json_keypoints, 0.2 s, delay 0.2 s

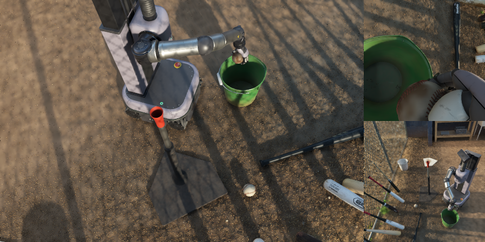R 451 172 429, -43 2 -90, 89 -13 -43, 61, tips 11 2 105, 17 75 105, 3 76 105, -11 73 102. Camera 696 -1018 2029, -23 39 -89, 94 33 -10
{"arm": {"points": [503.2, 169.6, 536.9, 415.1, 176.8, 446.2, 487.6, 166.5, 411.2], "thumb": [11.3, 1.7, 104.9], "index": [17.2, 74.5, 105.5], "middle": [3.3, 76.3, 105.3], "ring": [-10.6, 73.0, 102.3]}}

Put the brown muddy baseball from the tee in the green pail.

{"arm": {"points": [502.8, 170.1, 488.7, 421.3, 176.3, 394.8, 480.7, 167.9, 366.2], "thumb": [12.3, 35.6, 100.9], "index": [16.3, 53.9, 103.5], "middle": [4.1, 64.5, 103.8], "ring": [-9.6, 65.2, 102.0]}}
